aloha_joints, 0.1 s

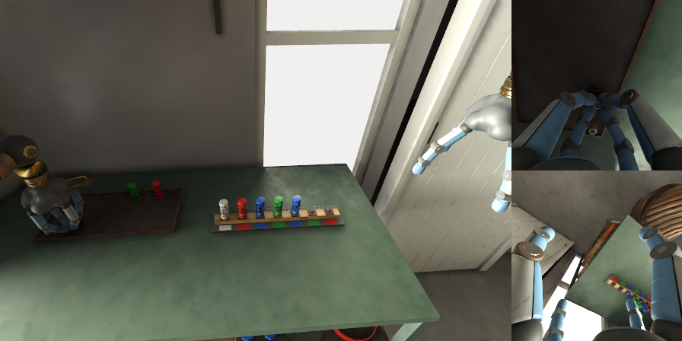R joints 70 105 -76 100 107 -101 -56, 628 -439 312, 0 0 -100, 0 100 0, 195, tips 0 -110 179, 109 0 179, 0 109 179, -109 0 179. L joints 83 81 -88 90 81 -92 77, 594 668 36, 0 -1 -100, -33 -95 1, 13, tips 0 17 178, 15 0 178, 0 -15 178, -17 1 178. Torso joints 255. Base. Camera 122 10 663, 79 8 -61, 10 -99 0
[1.449, 1.409, -1.531, 1.566, 1.417, -1.604, 1.350, 0.07, 0.000, 0.017, 0.178, 0.015, 0.000, 0.178, 0.000, -0.015, 0.178, -0.017, 0.001, 0.178, 1.218, 1.824, -1.318, 1.745, 1.869, -1.766, -0.981, 1.00, 0.000, -0.110, 0.179, 0.109, 0.000, 0.179, 0.000, 0.109, 0.179, -0.109, 0.000, 0.179, 0.255, 0.000, 0.000, 0.000]

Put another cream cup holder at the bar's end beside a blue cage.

[1.446, 1.420, -1.515, 1.587, 1.429, -1.623, 1.372, 0.00, 0.000, 0.009, 0.174, 0.001, 0.000, 0.170, 0.000, -0.001, 0.170, -0.004, 0.000, 0.170, 1.218, 1.824, -1.318, 1.745, 1.869, -1.765, -0.982, 1.00, 0.000, -0.110, 0.179, 0.109, 0.000, 0.179, 0.000, 0.109, 0.179, -0.109, 0.000, 0.179, 0.255, 0.000, 0.000, 0.000]
